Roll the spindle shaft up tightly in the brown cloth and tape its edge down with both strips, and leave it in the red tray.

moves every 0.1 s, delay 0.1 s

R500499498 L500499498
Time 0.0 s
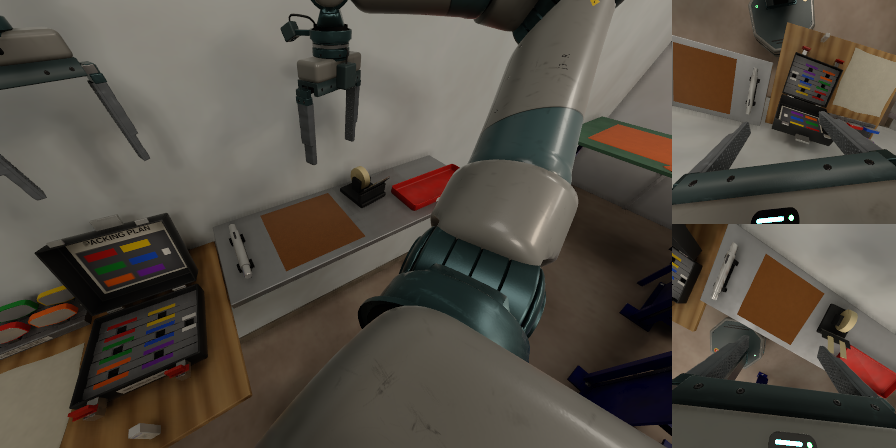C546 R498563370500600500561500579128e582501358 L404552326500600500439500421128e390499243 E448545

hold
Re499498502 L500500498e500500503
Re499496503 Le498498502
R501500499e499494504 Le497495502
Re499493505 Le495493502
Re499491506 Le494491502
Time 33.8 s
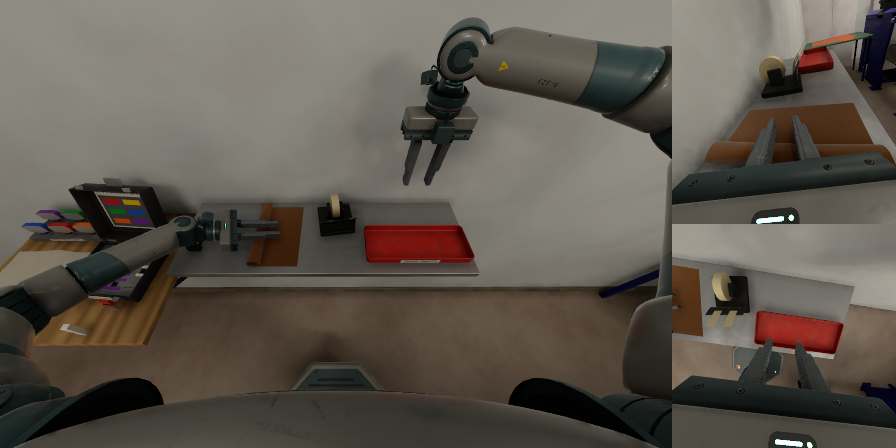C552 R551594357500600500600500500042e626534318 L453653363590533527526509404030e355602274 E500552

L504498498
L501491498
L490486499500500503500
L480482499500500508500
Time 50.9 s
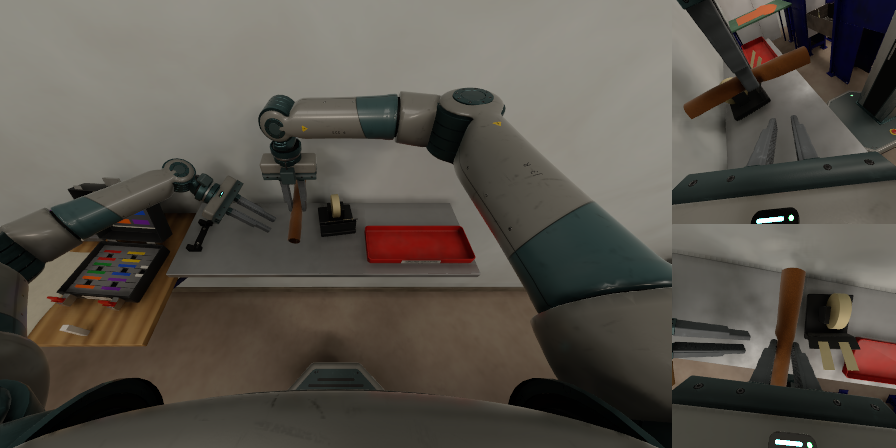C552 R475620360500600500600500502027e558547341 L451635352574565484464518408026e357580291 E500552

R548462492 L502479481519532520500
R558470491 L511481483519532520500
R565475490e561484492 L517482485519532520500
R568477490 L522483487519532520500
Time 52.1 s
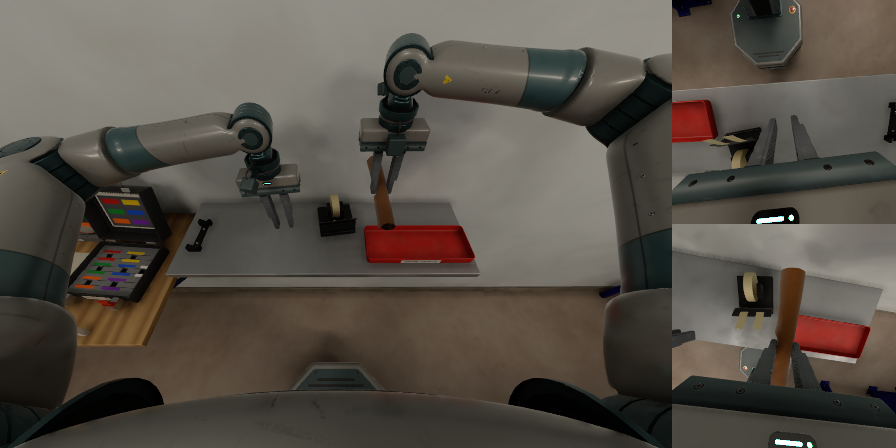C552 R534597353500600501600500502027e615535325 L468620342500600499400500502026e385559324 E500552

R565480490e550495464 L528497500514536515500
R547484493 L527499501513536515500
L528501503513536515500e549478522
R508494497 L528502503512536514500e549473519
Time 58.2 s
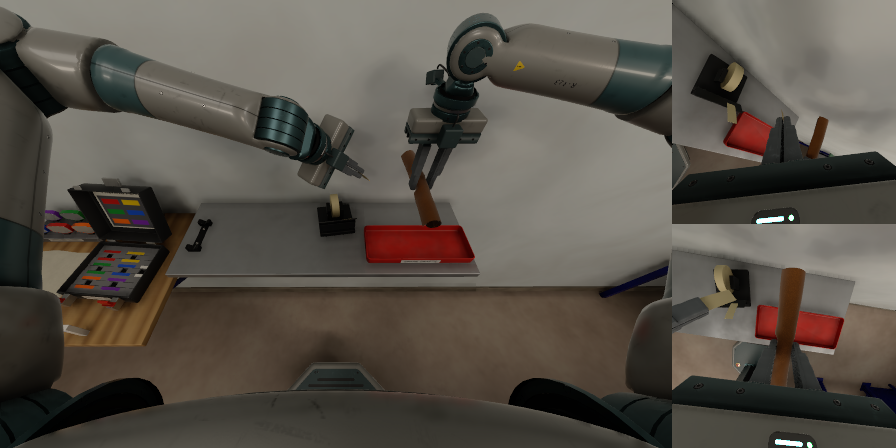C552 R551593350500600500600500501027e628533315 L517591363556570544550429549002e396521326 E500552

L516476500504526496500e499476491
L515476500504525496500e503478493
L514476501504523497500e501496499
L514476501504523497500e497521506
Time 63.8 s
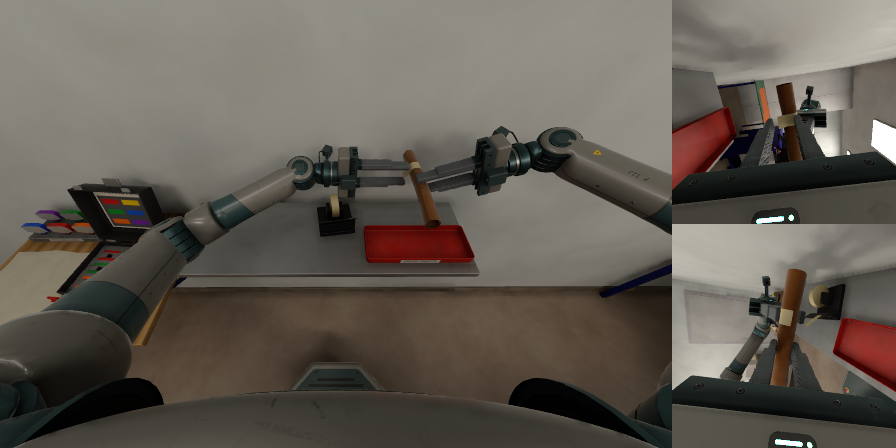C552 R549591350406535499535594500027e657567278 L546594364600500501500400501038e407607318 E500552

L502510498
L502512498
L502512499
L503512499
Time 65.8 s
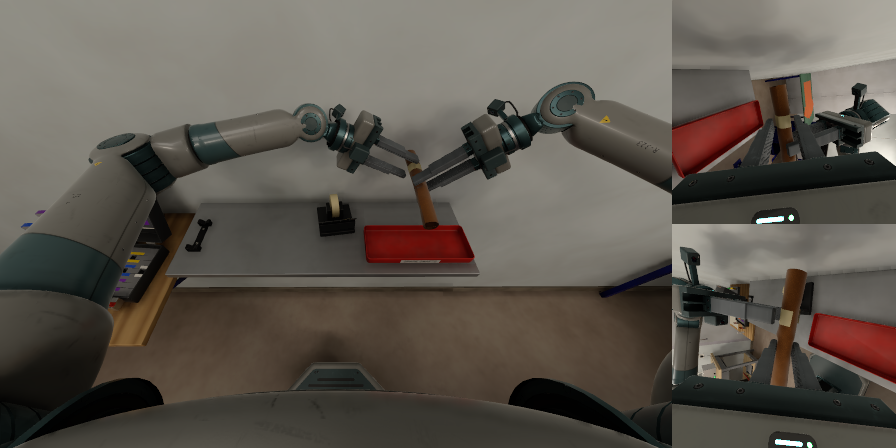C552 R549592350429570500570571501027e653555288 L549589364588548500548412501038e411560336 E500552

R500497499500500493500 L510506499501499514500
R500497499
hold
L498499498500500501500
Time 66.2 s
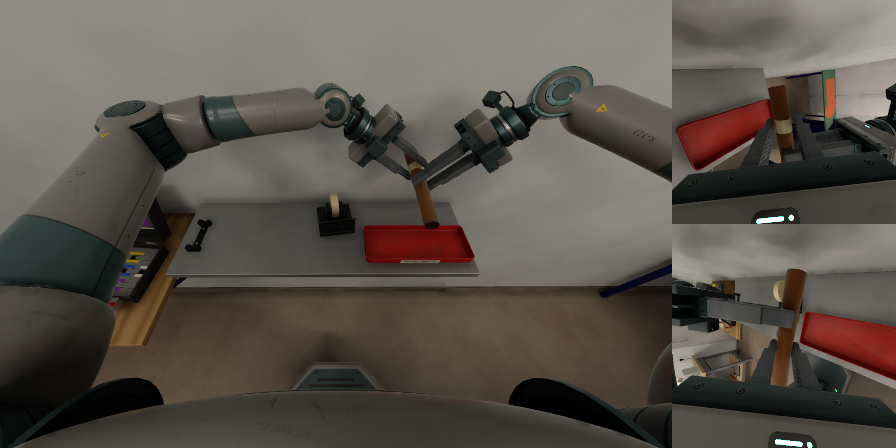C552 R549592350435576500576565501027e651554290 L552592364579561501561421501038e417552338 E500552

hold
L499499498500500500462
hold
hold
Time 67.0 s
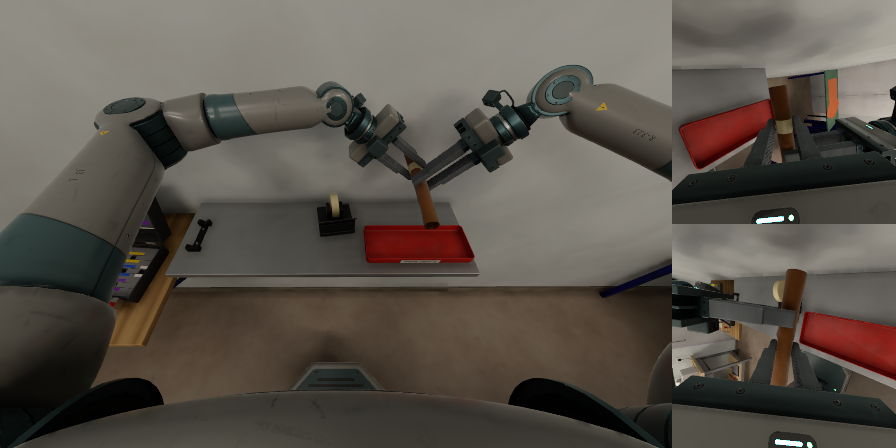C552 R549592350435576499576565501027e652554290 L552592364579561501561421500038e418552338 E500552

hold
R499497498500501501500 L499498499500500499500
R498497498500500507500 L499498498500500493500e493515498
R498496498500500514500e507511487 L499498498500500485500
R498496498500500520500e510515481 L499498498500500480500
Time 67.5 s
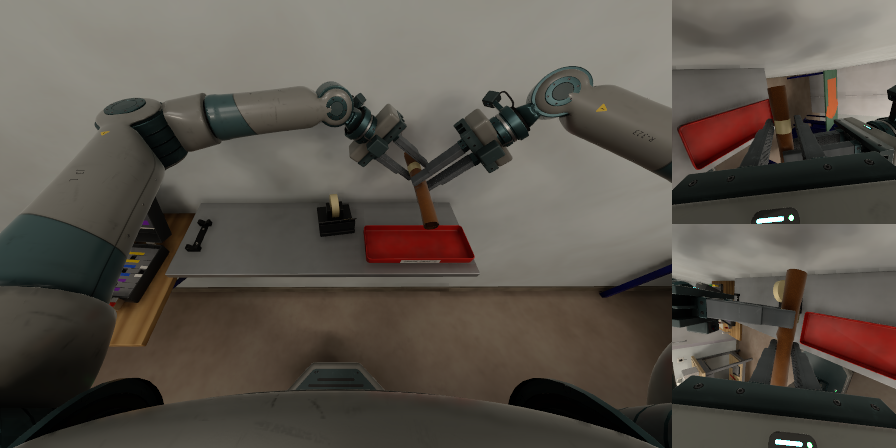C552 R549592350433574499574567500027e653555288 L553591364581559501559419500038e416555337 E500552

R499496499500501522500 L499497499501500477500
R498496499501501523500 L500497499501500476500
R499496499501500523500 L499497499500500476500
R498495499500500523500 L499497499500500476500
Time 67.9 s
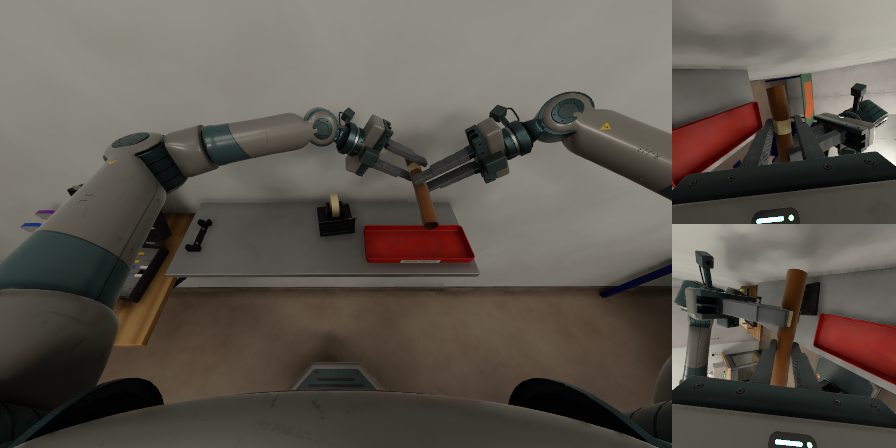C552 R549592350417555500555583500027e656561281 L553591364593537501537407500038e410574333 E500552

R499496499500500521500 L498498499500500477500
R499496499500501515500 L498498499500500483500
hold
hold
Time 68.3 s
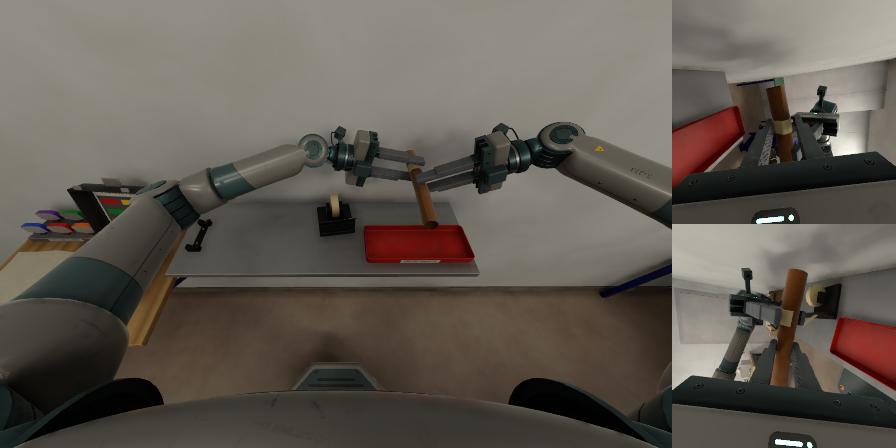C552 R549591350407536500536593500027e657567278 L553591364599516501516401500038e410593327 E500552

R499497498500500502500 L499498498500499498462
hold
hold
hold
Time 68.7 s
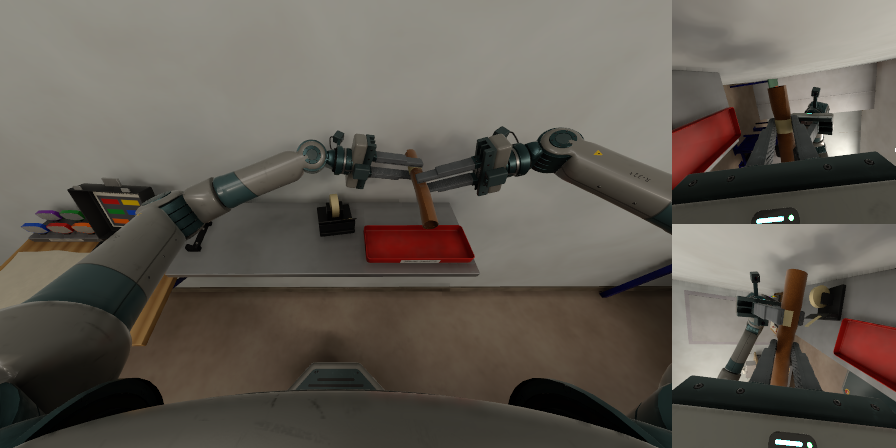C552 R549591350406534500534594500027e657567277 L553591364599514501514401500028e410594326 E500552

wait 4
L499497498
Le502499501
hold
hold
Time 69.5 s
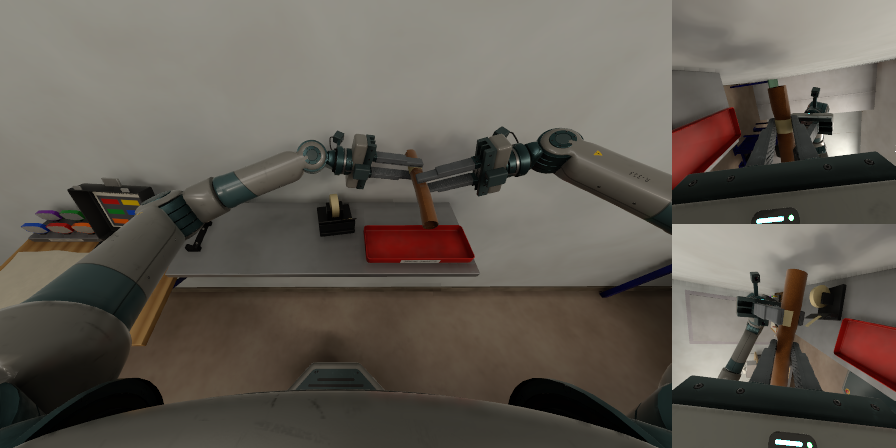C552 R549591350406534500534594500027e657567277 L553591364599514501514401500028e410594327 E500552

hold
hold
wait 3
L499498498500500499510
hold
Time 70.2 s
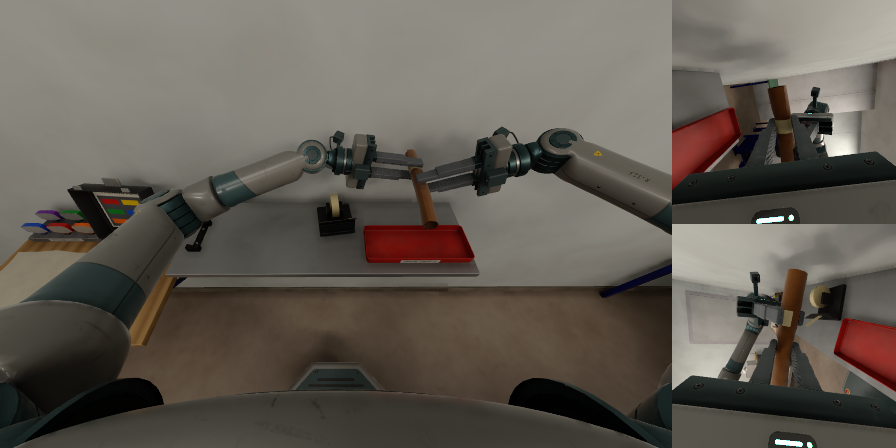C552 R549591350406534500534594500027e657567277 L553591364599514501514401500028e410593327 E500552

R498498499
L499499498500500500500
L489498498
L469495498500501500500
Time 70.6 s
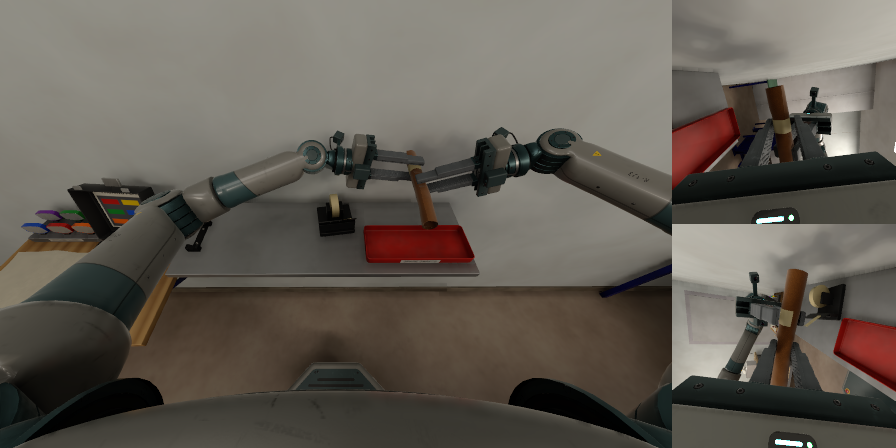C552 R549591350406534500534594500027e657567278 L553590364599513501513401500038e409594326 E500552

L453492498500501505500e464487492
L447489498500501514500e458455501
R498497498501499498500 L453489497499498520488
R499498498501499491500 L464494497496491520500
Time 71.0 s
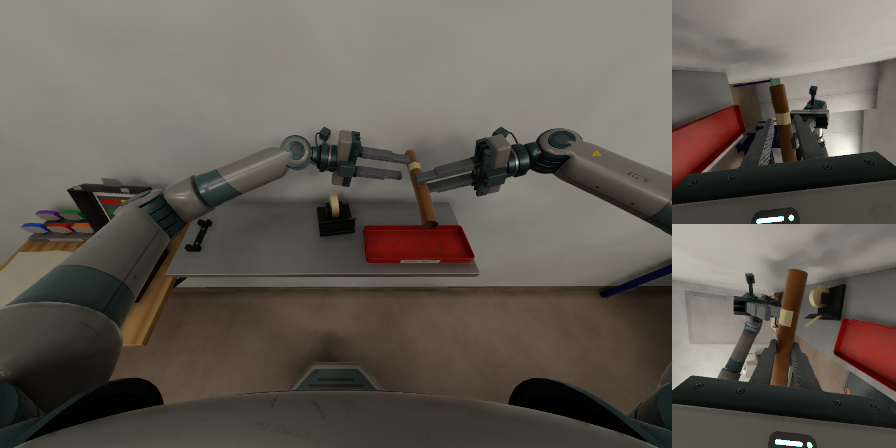C552 R549591350406534500534594500027e657567278 L540588363598521501521402500038e397583325 E500552

R501499499501499486500 L474500497494484516500e471419505
R501499499500500484500 L481503496494481511500e480435502
R500498499500500485500 L486504494494482507500e486462499
R499498499500500486500 L489506493494483505500e493496497
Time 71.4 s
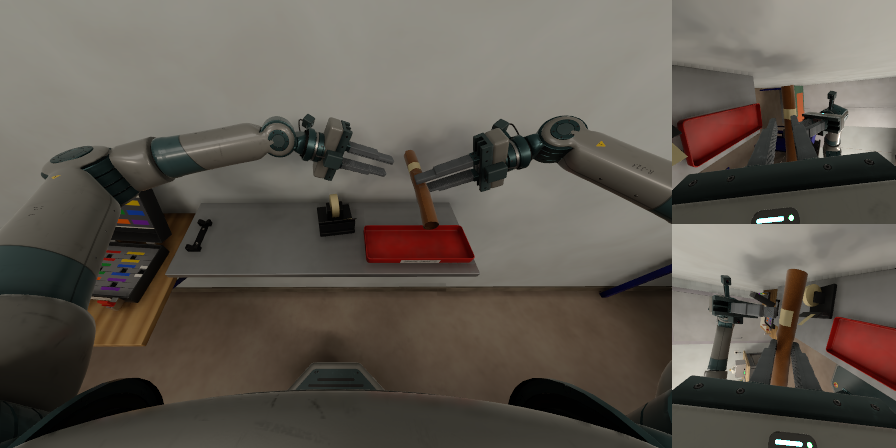C552 R549592350412548499548588501027e656563281 L532588363591538514537408510026e389562326 E500552

R499498500500500485500 L490508494494480505500e499519497
R500499499500500482500 L489510494493476506500e505531498
R500498499501500479500 L488511494492471506500
R501498499501500478500 L486511494492469506500
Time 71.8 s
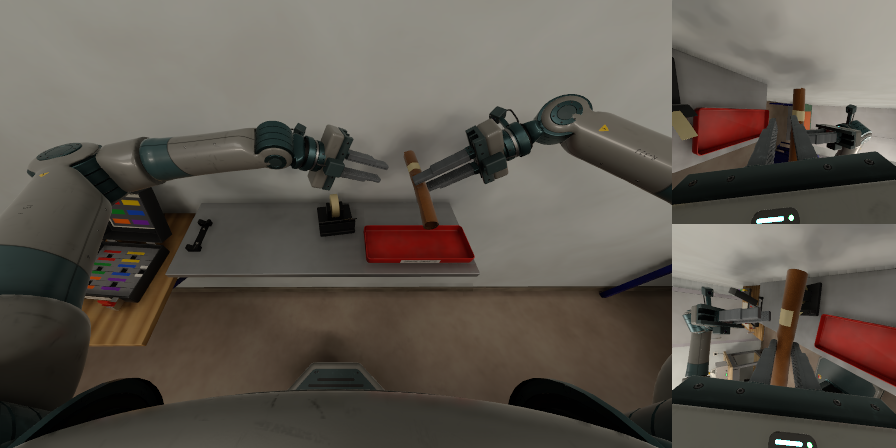C552 R549592350423563499563577500027e654557286 L529592361584546530539412525026e389570325 E500552

R501498499501500477500 L485511494492468506500
R501498499500500477500 L484511493492468507500
R501498499500500477500 L484512492492468507500
R501497499500500477500e477473531 L484513491491468508500
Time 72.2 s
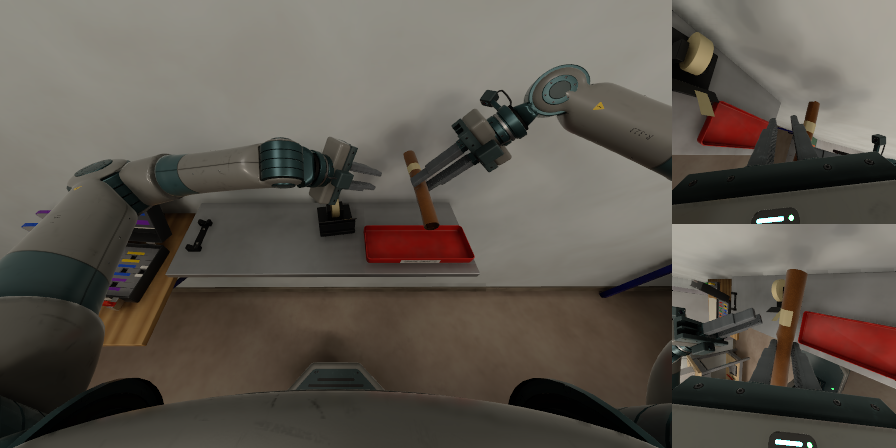C552 R549593350442581499581558501027e649551295 L524596359566555551533418546026e399576329 E500552

R501497499501501476500 L483514489491468508500
R501497499501500476500 L483513488491468508500e553491519
R501497499501500476500 L482514486491469509500e553485518
R501497499501500476500 L482513486491469509500e553477517
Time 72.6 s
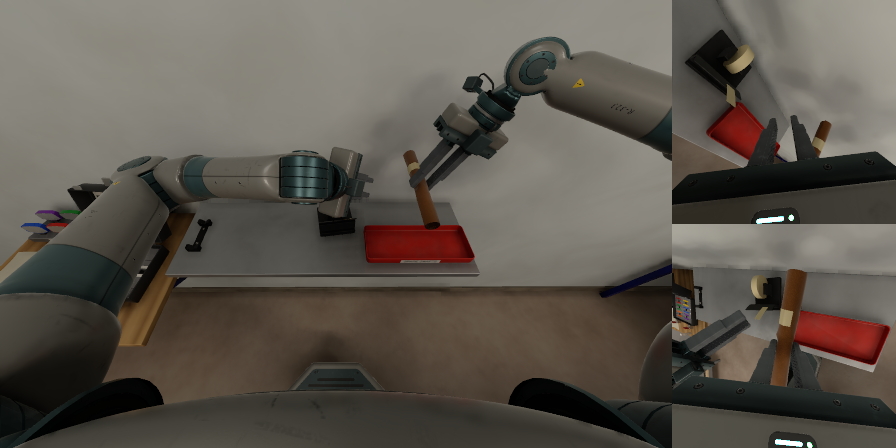C552 R550593350466594500594534501027e641542304 L519601356541565564520425564026e414575334 E500552

R501496499501500476500 L482515486491469509500e553470515
R501496499500500476500 L483515485491469509500e549465514
R500496499500500481500 L483517485491469509500e547465511
L483520485491470509500e543466508
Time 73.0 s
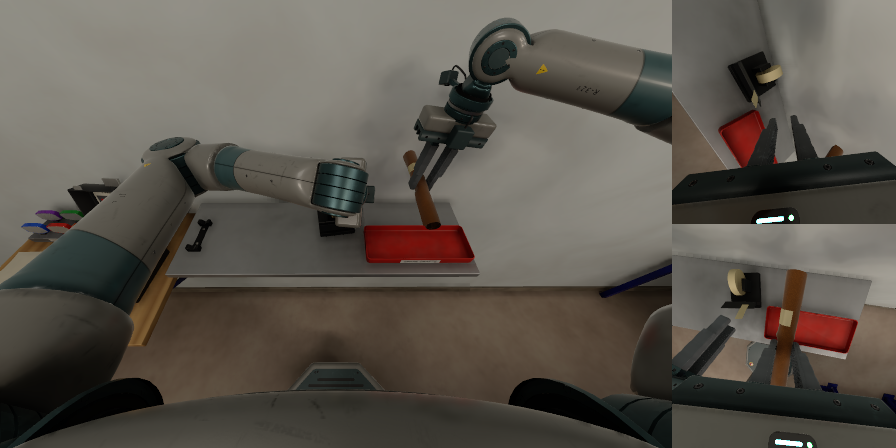C552 R551593350492600500600508501027e630534314 L514606352513574566502433575026e430565339 E500552

L486527488493476507500e532472505
L491535491e522477502
R499496498501500499500 L495535494498493502500e512482501
L496527496e504487501
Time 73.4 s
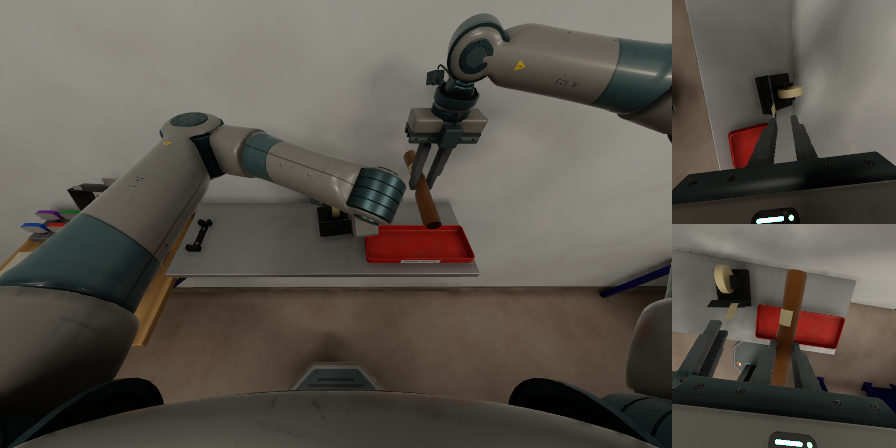C552 R551593350499600500600501501027e628533315 L511615349492579561488438578026e439557340 E500552

L497517498e503492500
hold
hold
hold
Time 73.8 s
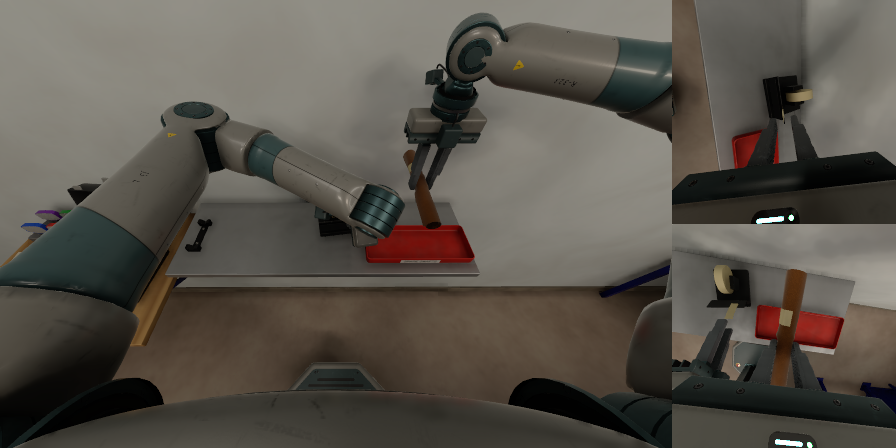C552 R551592350500600500600500501027e628533315 L510621349490579561487439578026e440555340 E500552

L499499498
hold
hold
L497506504e497496500
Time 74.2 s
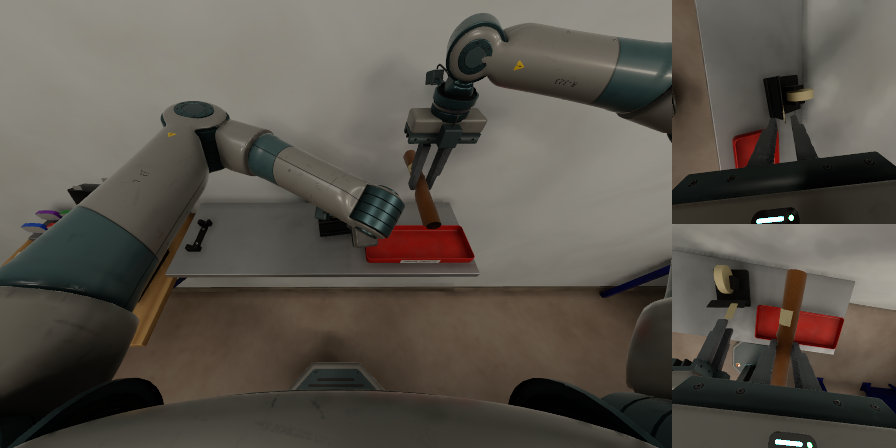C552 R551593350500600500600500501027e628533315 L510621349491579560487439578026e440555340 E500552

L496514509e497492500
L495520514e495494500
L495520514
L496514510
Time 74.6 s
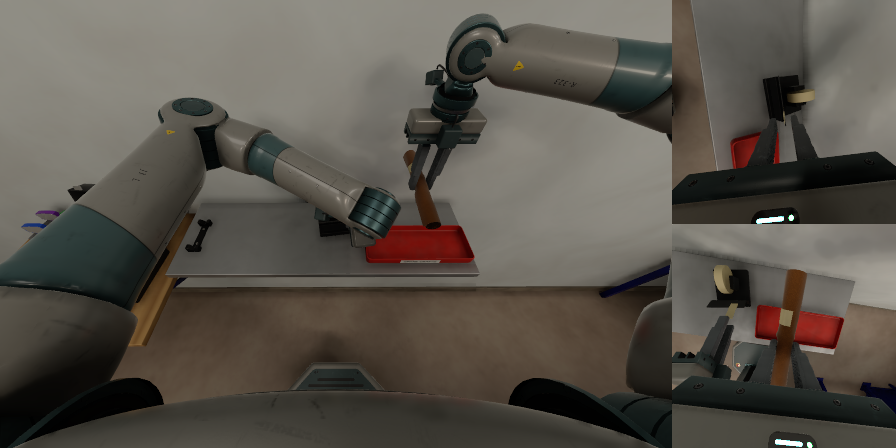C552 R551593350500600500600500501027e628533315 L509626352490579560488439578026e439553340 E500552

L498508505500500500500
L499502501
hold
hold
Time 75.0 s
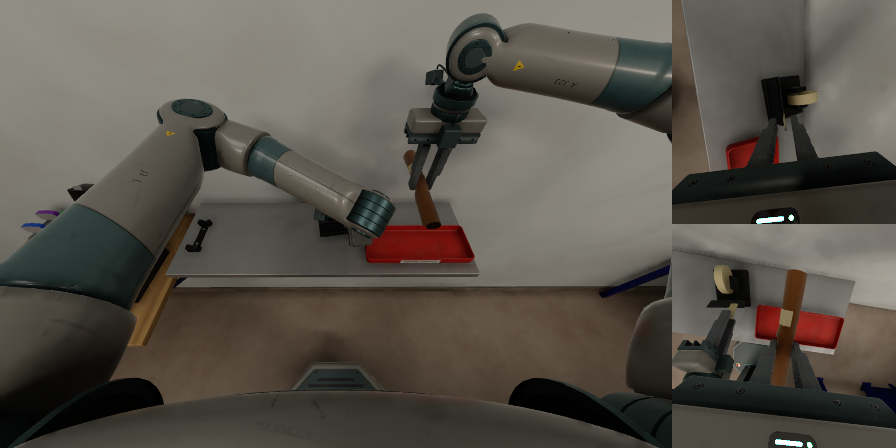C552 R551593350500600500600500501027e628533315 L509629354490579560488439578026e438554340 E500552

L499499498500500500474
hold
hold
hold
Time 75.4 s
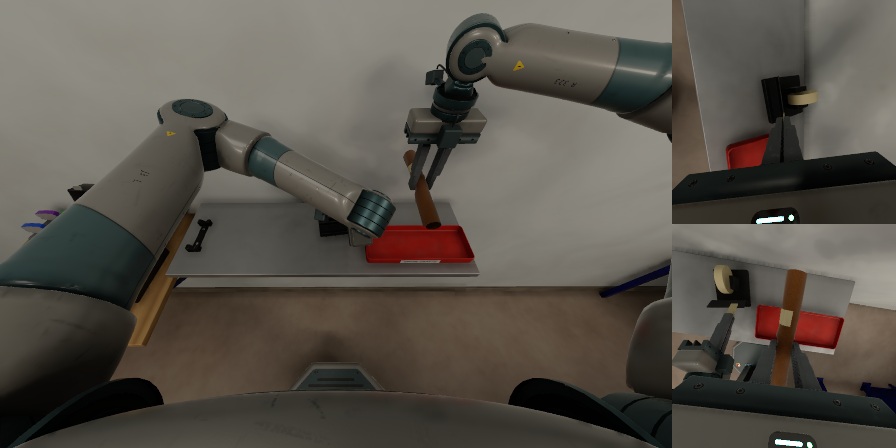C552 R551593350500600500600500501027e628533315 L509629354490579560488439578002e438554340 E500552

L498495502
L497488508
L497476513
L498462512501501499500
L501454507502506499500
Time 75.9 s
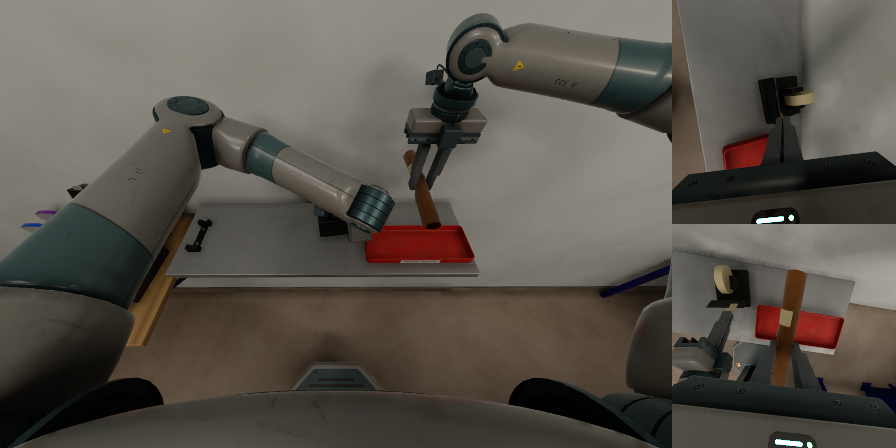C552 R551593350500600500600500501027e628533315 L508625357490579560488439578002e436550340 E500552

L504456501502514498500
L507465497503520498500
L509471494503524497500
L510475492503525497500e471481494
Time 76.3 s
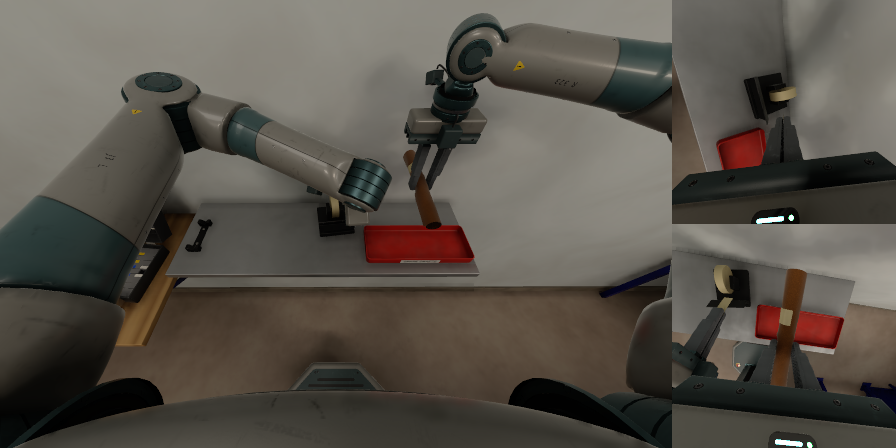C552 R551593350500600501600500501027e628533315 L510612358501578563498437578002e429542339 E500552

L510476490503526497500
L511476488503526497500
L511476487503526497500
L511477487503526497500
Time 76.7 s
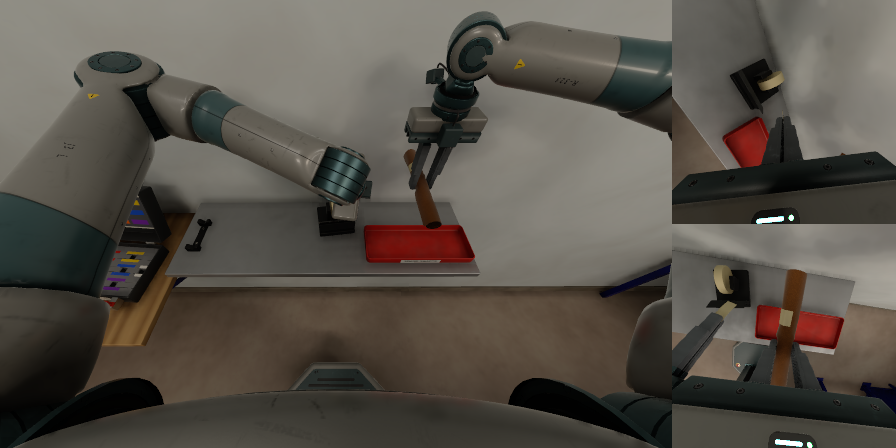C552 R551592350500600500600500501027e628532315 L514604355521576562518435574002e419536337 E500552

L511477488504526497500
L511477487504526497500
L510476487503526497500
L510476486503526497500
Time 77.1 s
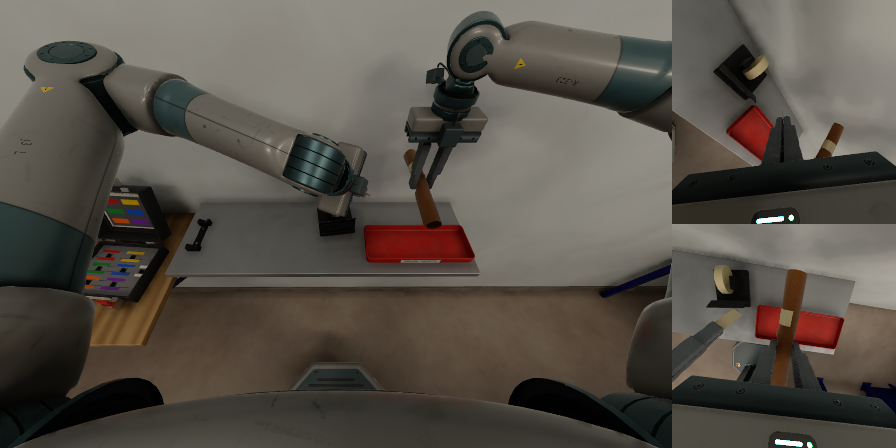C552 R551592350500600500600500501027e628532315 L518597352540572556536431563002e409533334 E500552

L510476486503526496500e467488486
L510476486503526496500e470488486
L509476486503526496500
L509476485503526497500
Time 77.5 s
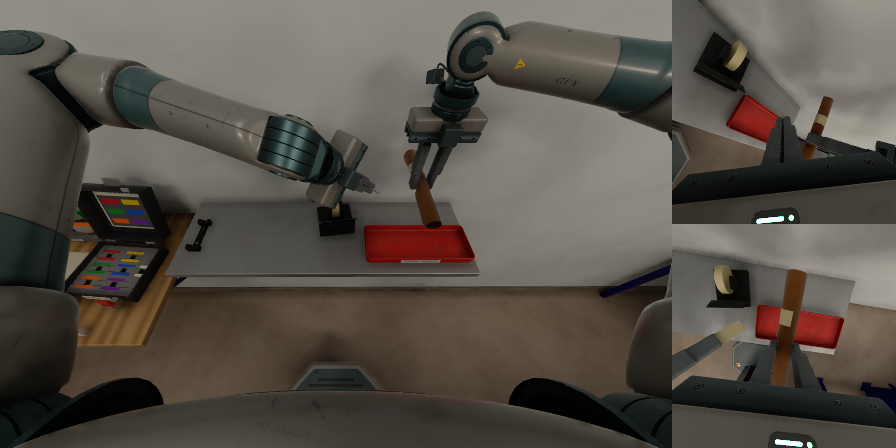C552 R551592350500600500600500501027e628533315 L522590348557569545550428549002e400529330 E500552

L509476485503526497500
L509476484503526497500
L508477484503526497500
R499497499500500500500 L509476484503526496500
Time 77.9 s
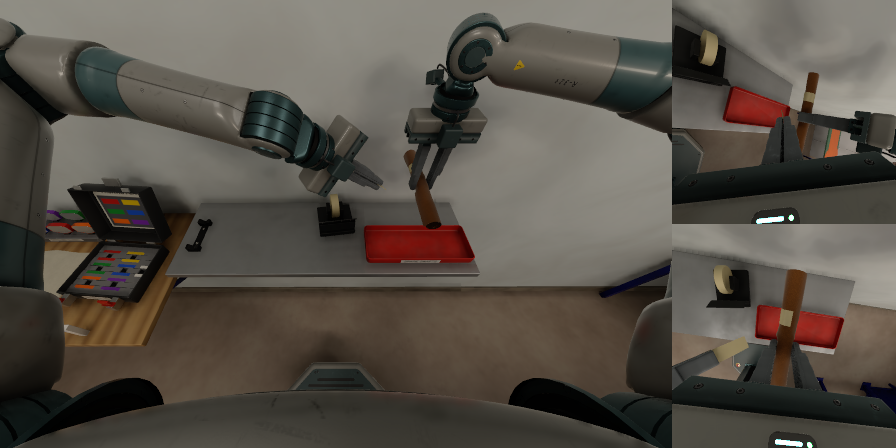C552 R551592350500600500600500501027e628533315 L525583343569566528559425531002e394523325 E500552

L509477485504525496500
L512478485504525496500
L516481486504524495500
L525487488503520493500e512523513
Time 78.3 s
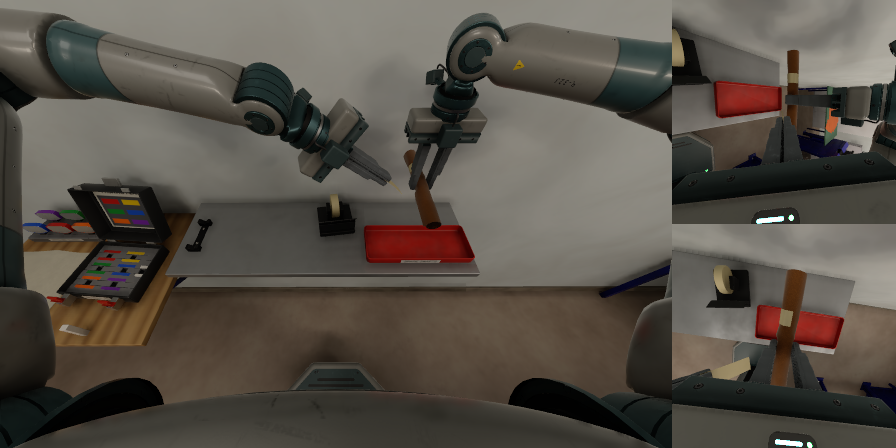C552 R551592351500600500600500501027e628533315 L528577339577563510562422511002e393519324 E500552

L536495492502512488500e519527517
L538501495501506487500e523524517
L531503496501502489500
L519501496501501492500
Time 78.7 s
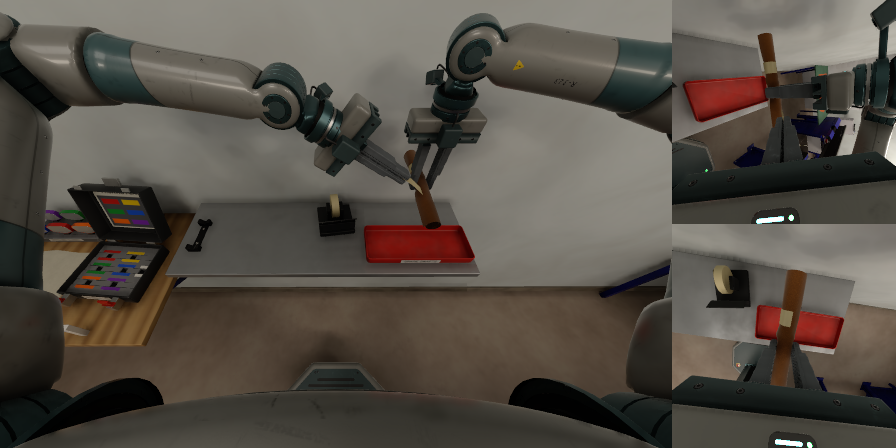C552 R551593350500600500600500501027e628533315 L539575337584554500554416501002e399526329 E500552

L509500496
L503500497500500498500
hold
L499499498
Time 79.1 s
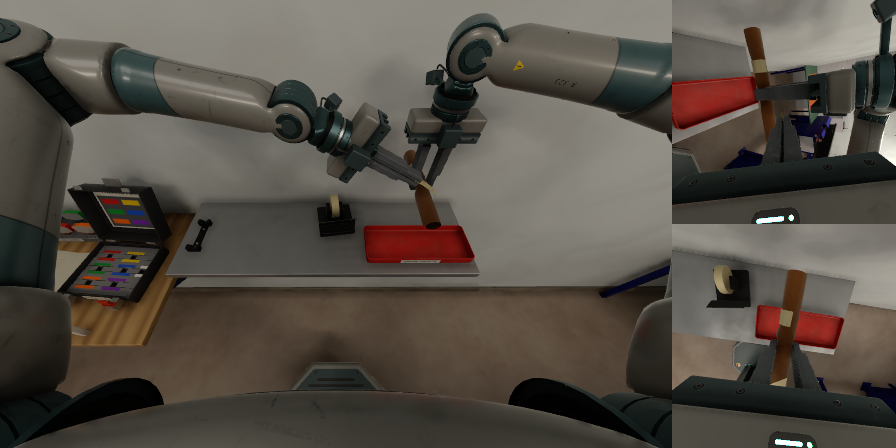C552 R551593350500600500600500501027e628533315 L542576337587550500550413500002e400527330 E500552

hold
L499500498
R499496498 L497504498
R500496497 L495509498501499500500
L493510498
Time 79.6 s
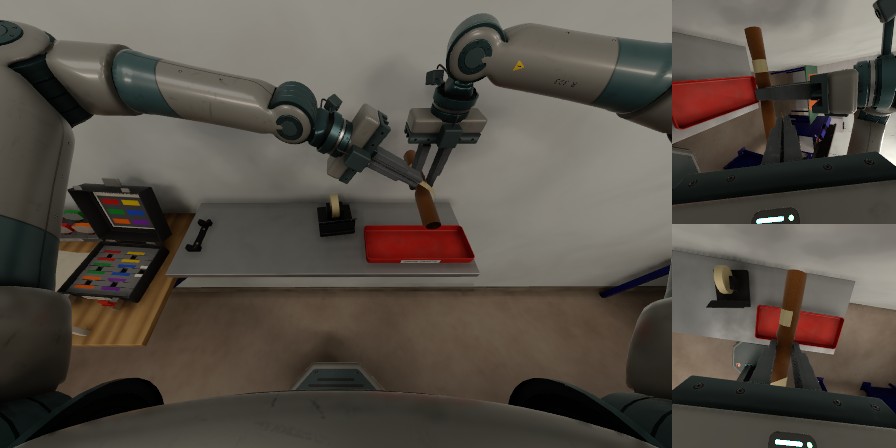C552 R551593350500600500600500501027e628533315 L542577337587550500550413501002e400528330 E500552

R499497498499500501500 L494509498
R499497498499501507500 L495508498501500496500
R498497498500501514500 L496508497500500493500
R498497498500500520500 L498508497500500490500
